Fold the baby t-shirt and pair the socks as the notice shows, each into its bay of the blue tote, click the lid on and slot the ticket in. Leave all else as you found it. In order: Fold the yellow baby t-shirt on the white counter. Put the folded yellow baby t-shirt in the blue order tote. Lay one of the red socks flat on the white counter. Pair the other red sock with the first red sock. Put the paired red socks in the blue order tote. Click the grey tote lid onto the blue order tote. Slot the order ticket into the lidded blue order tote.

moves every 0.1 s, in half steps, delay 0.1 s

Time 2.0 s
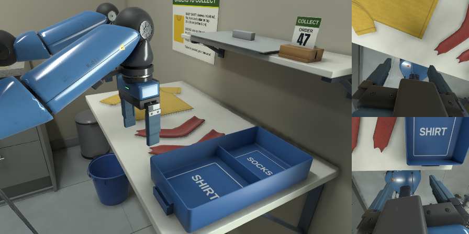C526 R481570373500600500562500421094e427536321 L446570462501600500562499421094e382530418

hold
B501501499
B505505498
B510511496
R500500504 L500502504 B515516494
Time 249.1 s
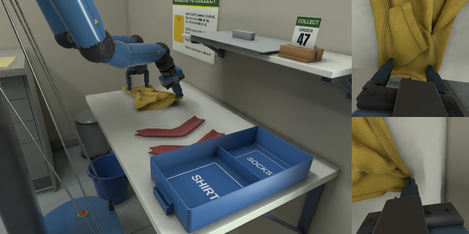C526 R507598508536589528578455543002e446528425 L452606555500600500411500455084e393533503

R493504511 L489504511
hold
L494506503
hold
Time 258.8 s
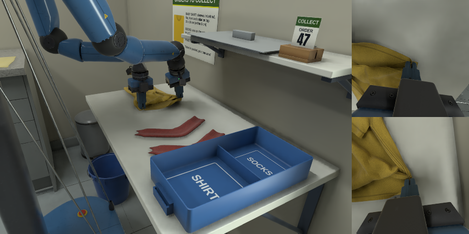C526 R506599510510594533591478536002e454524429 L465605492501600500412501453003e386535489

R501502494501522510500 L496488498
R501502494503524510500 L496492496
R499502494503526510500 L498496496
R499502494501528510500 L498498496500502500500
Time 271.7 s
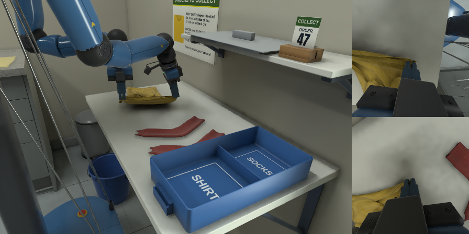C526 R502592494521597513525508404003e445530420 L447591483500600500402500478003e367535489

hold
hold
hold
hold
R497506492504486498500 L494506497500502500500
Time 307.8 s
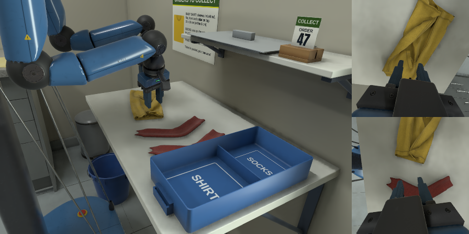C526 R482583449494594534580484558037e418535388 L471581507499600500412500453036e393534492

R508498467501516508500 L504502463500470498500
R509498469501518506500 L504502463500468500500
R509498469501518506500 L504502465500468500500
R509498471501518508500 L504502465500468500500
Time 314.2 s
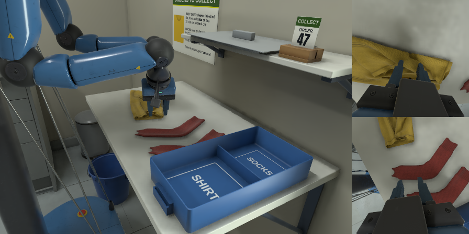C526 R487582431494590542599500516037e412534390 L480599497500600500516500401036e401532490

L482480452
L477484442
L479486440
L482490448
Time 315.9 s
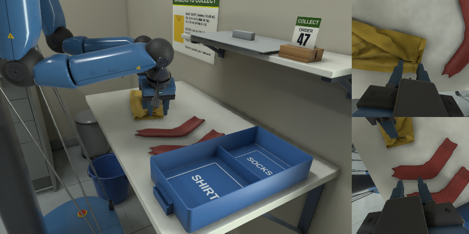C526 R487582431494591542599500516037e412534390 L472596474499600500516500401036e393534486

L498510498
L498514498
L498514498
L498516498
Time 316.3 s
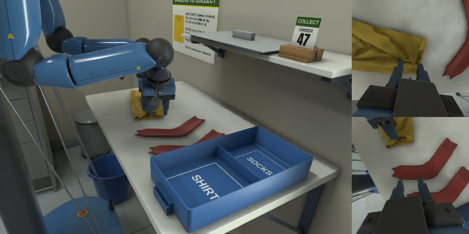C526 R487582431494590542599500516037e412534390 L472598474499600500516500401036e393534486

L498518498
L500518498
L500516498
L500516500500500500497
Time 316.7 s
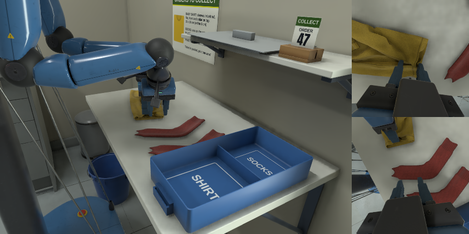C526 R487582431494591542599500516037e412534390 L471602474499600500516500401036e393534486

L500514500500500498508
L500512500
L498510500500500500500
L500506500
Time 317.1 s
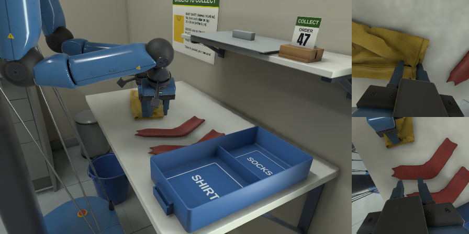C526 R487582431494590542599500516037e412534390 L471605474500600500516500401034e393534486

hold
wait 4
L500502500
L500504500
L500504500
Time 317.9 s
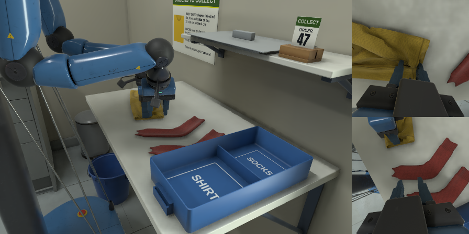C526 R487582431494590542599500516037e412534390 L471606474500600500516500401034e393534486

hold
L500504500
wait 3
L500506500
L500506500500500500497
L500504500
R502500500
hold
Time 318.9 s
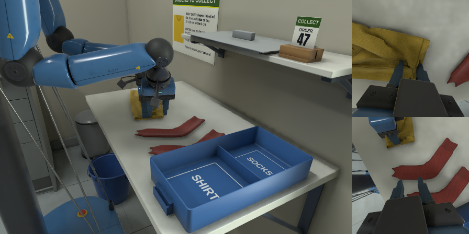C526 R487582431494590542599500516037e412534390 L471606474500600500516500401032e394534486

hold
hold
L498506502500500500497
hold
L498506504500500500496
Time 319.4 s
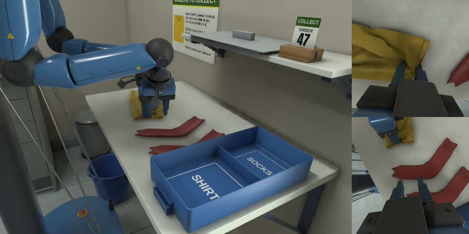C526 R487582431494590542599500516037e413534390 L471606474500600500516500401028e394534486

L499506506
L499506506500500500497
hold
L496506504502500502496
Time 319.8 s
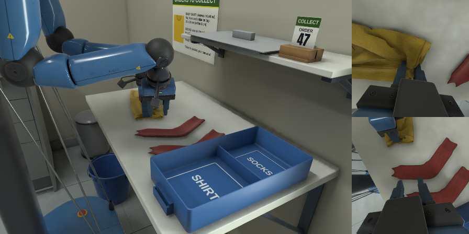C526 R487582431494590542599500516037e413534390 L472606474500600499516499401023e394534486

L497506506
L496506504500500500496
L496506504
L497506506500500500496
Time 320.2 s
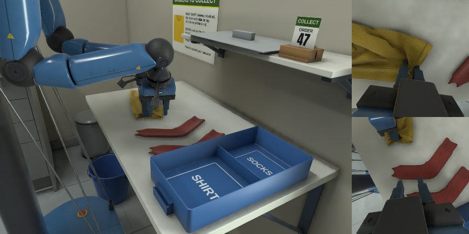C526 R487582431494590542599500516037e413534390 L471606475500600500516500401016e393534486

hold
L498508504500500502496
L498508504
L496506504500500500497
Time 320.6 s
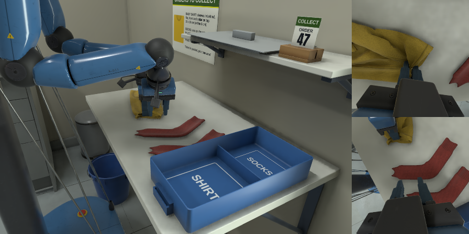C526 R487582431494590542599500516037e413534390 L471606475500600500516500401011e393534486

L497506506
L497506506500500500497
hold
L498506504
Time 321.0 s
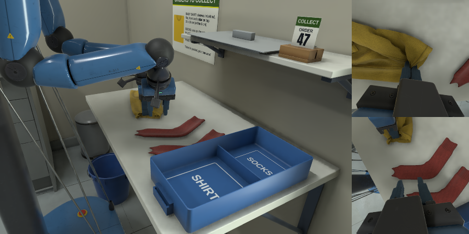C526 R487582431494590542599500516037e413534390 L471606476500600499516499401006e393534486

L498506504502500502500
hold
L498508502500500500490
L498506502
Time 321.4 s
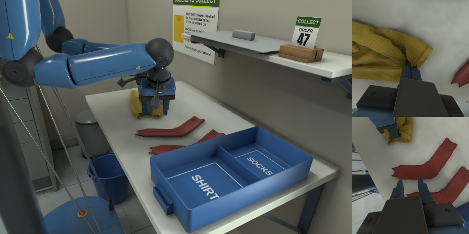C526 R487582431494590542599500516037e413534390 L471606477500600500516500401006e393534486

hold
hold
hold
L496502504
L497500508
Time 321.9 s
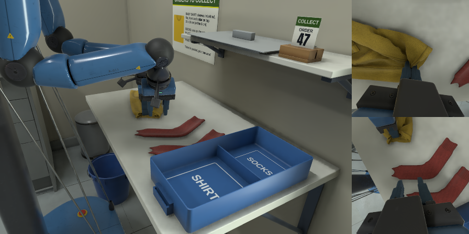C526 R487582431494590542599500516037e413534390 L471606477500600500516500401005e393534486

L499496510498500500500
L499492510
L497488508498500500500
L497486508498500500500
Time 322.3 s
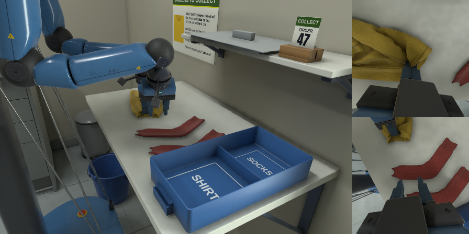C526 R487582431494590542599500516037e413534390 L471605479500600499516499401005e392534487

L497486510498500500500
L499486512496500500500
L499486512
L499486512
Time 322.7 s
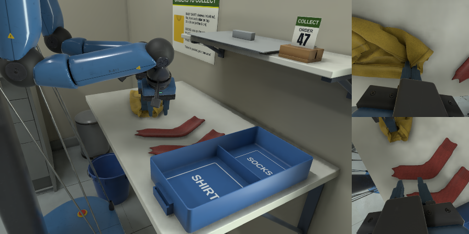C526 R487582431494590542599500516037e413534390 L470602481500600497516497401005e391534487

L497488510498500500500
L497488510496500498500
L499486510
L499488508498500500500
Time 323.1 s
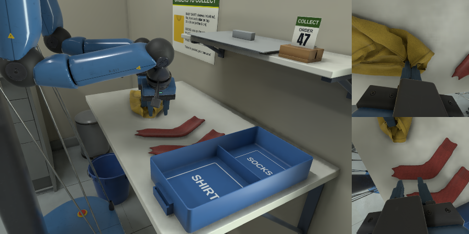C526 R487582431494590542599500516037e413534390 L470599483500600495516495401005e390535488

L499490506
L499492506
L500496504
hold
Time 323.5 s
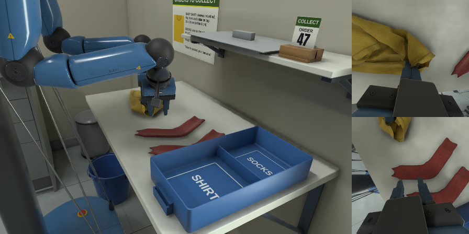C526 R487582431494590542599500516037e413534390 L470596485500600494516494401005e390535488

hold
hold
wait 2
L498492504498500498500
L497484508496502498500
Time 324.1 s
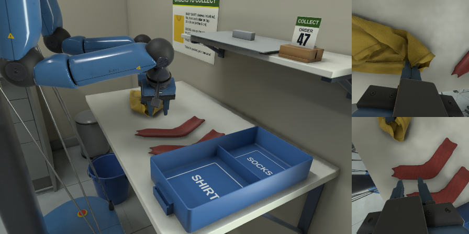C526 R487582431494590542599500516037e413534390 L470596485500600494516494401005e390535488

L497480510
L497480512496500500500
L498480514
L498480514496500498500
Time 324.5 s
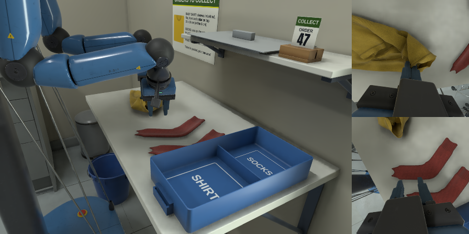C526 R487582431494590542599500516037e413534390 L469592488501600491515491402005e389535489

L498480514496500498500
L498480516496500500500
L498480520496500500500
L496480521496500498500
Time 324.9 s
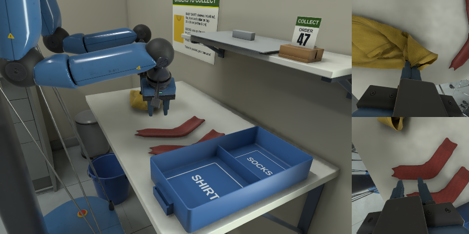C526 R487582431494590542599500516037e413534390 L469587491502599488515488402005e389535490

L496484521494500499500
L497486523494500499500
L497488525496500498500
L497490525496500498500
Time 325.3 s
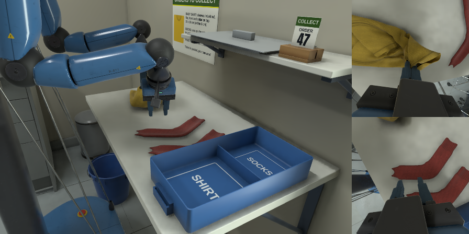C526 R487582431494590542599500516037e413534390 L468584496503599484515484403005e389535491

L497494525494500499500
L497496525492500499500
L497496527492500499500
L497496529494500499500
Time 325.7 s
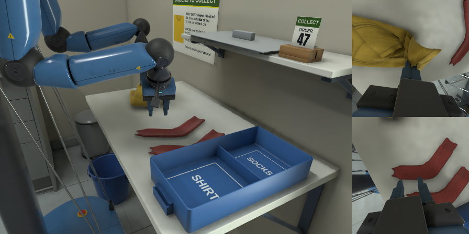C526 R487582431494590542599500516037e413534390 L467583502504598479515479403005e389535492

L497498527494500499500
L497500525494500499500
L495504523494500499500
L494508521492500499500
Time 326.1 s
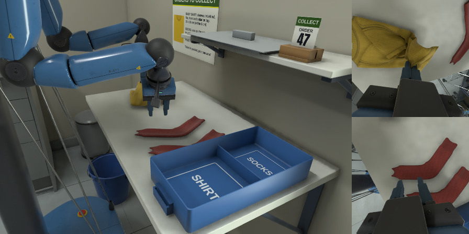C526 R487582431494590542599500516037e413534390 L467583508505597474515474405005e390534494

L496510519492500501500
L498510518494500501500
L498512518496500498500
L498512516496500498500
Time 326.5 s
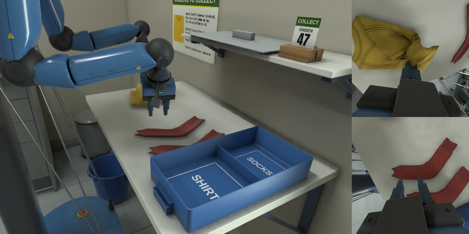C526 R487582431494590542599500516037e413534390 L466585512505595469515469406005e391534495

L497512512494500499500
L497512510
hold
hold
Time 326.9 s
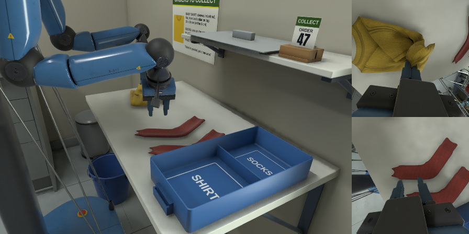C526 R487582431494590542599500516037e413534390 L466588515506594466514466407005e392534497

hold
L500500500498500500500
hold
L498502504498500500500
L497508508496500498500
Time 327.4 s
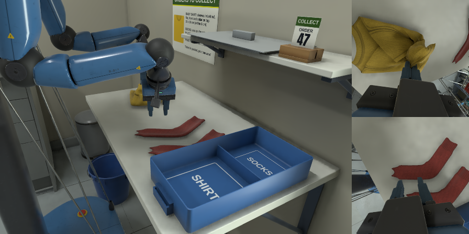C526 R487582431494590542599500516037e413534390 L466588515505594466514465407005e392534497

L497510512494500499500
L498510514494500499500
L498512514496500498500
L498514516496500498500
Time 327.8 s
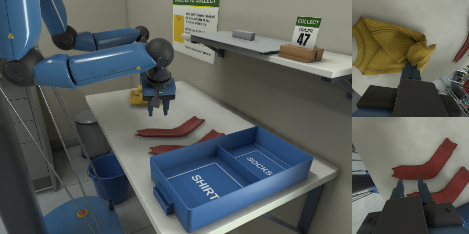C526 R487582431494590542599500516037e413534390 L465590517506592462514462409005e393533498

L498514516494500499500
L498514516492500499500
L496514517492500499500
L496514519494500499500
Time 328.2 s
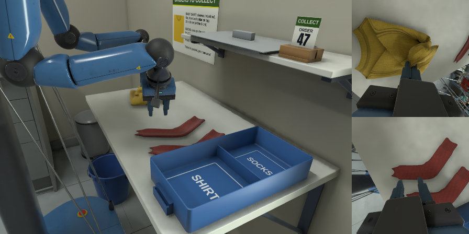C526 R487582431494590542599500516037e413534390 L465593521507590458514457411005e395533501

L498514516494500501500
L498514514494500501500
L498512516494500499500
L498512514
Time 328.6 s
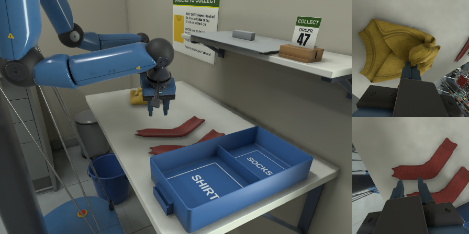C526 R487582431494590542599500516037e413534390 L464596524507588454514453413005e397532504

L497510512496500498500
L497508510496500498500
L499504506
hold
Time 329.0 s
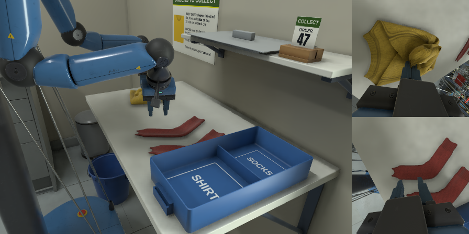C526 R487582431494590542599500516037e413534390 L464599527508587450513450414005e399531507

hold
hold
L498504504
L499506508
L499506512
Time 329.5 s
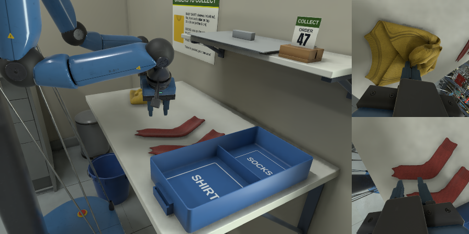C526 R487582431494590542599500516037e413534390 L463600528508586450513450415005e399531507

L499506510
L501504508
L501502506500500500514
L498500504500500500504
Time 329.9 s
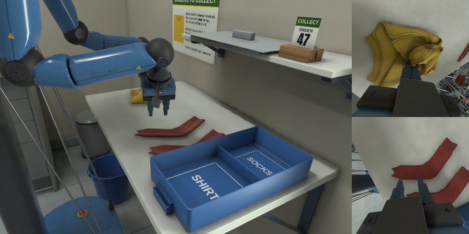C526 R487582431494591542599500516037e413534390 L464601530508586450513450415005e400530509

L498500502500500500509
hold
hold
L500500500500500500506
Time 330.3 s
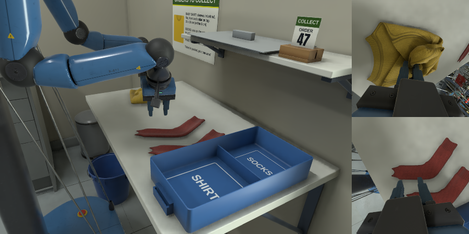C526 R487582431494590542599500516037e413534390 L463601531508586450513450415014e400530509

L500500502
hold
hold
L498496502
